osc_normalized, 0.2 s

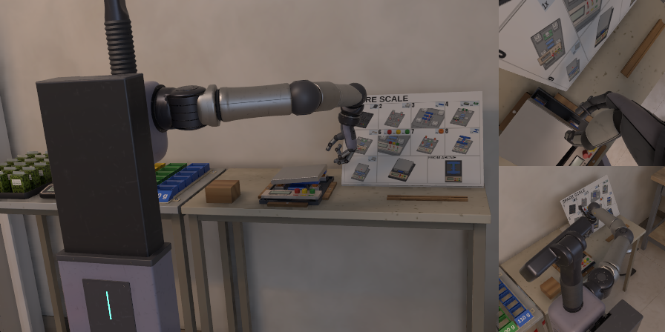R 474 -442 116, 19 77 -61, -14 -60 -79, 31, tips 13 18 105, 19 62 105, 5 61 105, -8 34 56. Base. Camera -1246 -754 550, 92 31 -25, 30 -95 -8

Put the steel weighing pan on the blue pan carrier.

[0.000, 0.000, 0.000, 0.000, 0.000, 0.000, 0.23, 0.000, 0.000, 0.000, 0.000, 0.000, 0.000, 0.000, 0.000, 0.000, 0.000, 0.000, 0.000, 0.000, 0.000, 0.000]
